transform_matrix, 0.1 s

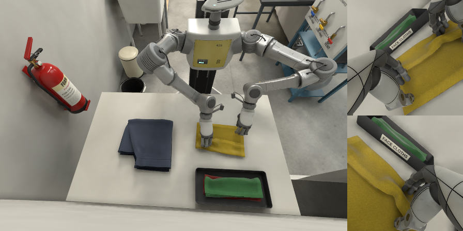R 633 -28 22, 6 0 -100, 100 3 6, 63, tips 12 11 134, 25 91 135, 6 90 135, -11 91 131. L 576 151 47, 3 0 -100, -99 13 -3, 28, tips 15 -29 134, 25 -72 135, 6 -73 135, -12 -73 131. Base. Camera 984 -165 919, -48 -6 -87, -5 100 -4
right matrix: -0.027 0.998 0.060 0.633 1.000 0.027 0.000 -0.028 -0.001 0.060 -0.998 0.022; gripper: 0.063; thumb: 0.012 0.011 0.134; index: 0.025 0.091 0.135; middle: 0.006 0.090 0.135; ring: -0.011 0.091 0.131
left matrix: -0.128 -0.991 0.026 0.576 -0.992 0.128 0.000 0.151 -0.003 -0.026 -1.000 0.047; gripper: 0.028; thumb: 0.015 -0.029 0.134; index: 0.025 -0.072 0.135; middle: 0.006 -0.073 0.135; ring: -0.012 -0.073 0.131
base: 0.000 0.000 0.000

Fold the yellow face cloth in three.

right matrix: -0.027 0.998 0.053 0.633 1.000 0.027 0.006 -0.028 0.005 0.054 -0.999 0.019; middle: 0.006 0.091 0.135
left matrix: -0.128 -0.991 0.027 0.576 -0.992 0.128 0.000 0.151 -0.003 -0.026 -1.000 0.048; thumb: 0.015 -0.028 0.134; index: 0.024 -0.073 0.135; middle: 0.007 -0.073 0.135
